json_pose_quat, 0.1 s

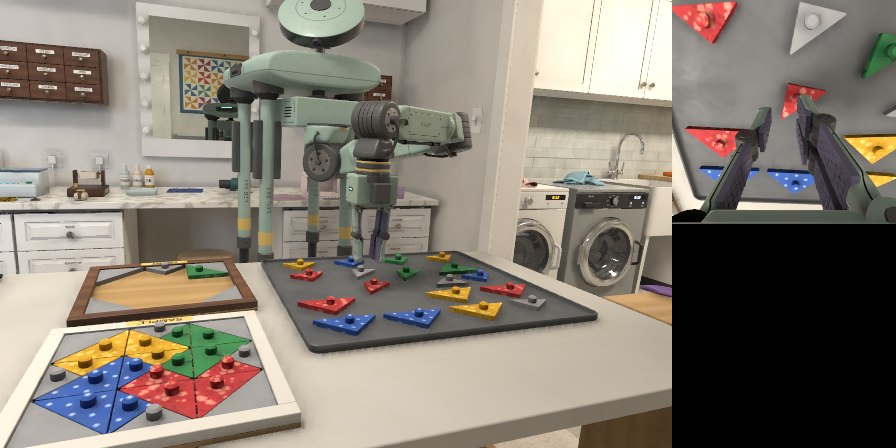R 681 -139 82, 0 -1 -100, 13 99 -1, 26. Base. Camera 1373 -589 293, -86 47 -19, 47 88 4
{"arm": {"position": [0.681, -0.139, 0.082], "rotation": [0.000, 0.066, 0.998, -0.004], "gripper": 0.026}, "base": [0.000, 0.000, 0.000]}

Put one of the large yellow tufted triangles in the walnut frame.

{"arm": {"position": [0.713, -0.095, 0.079], "rotation": [0.002, 0.036, 0.999, -0.001]}}
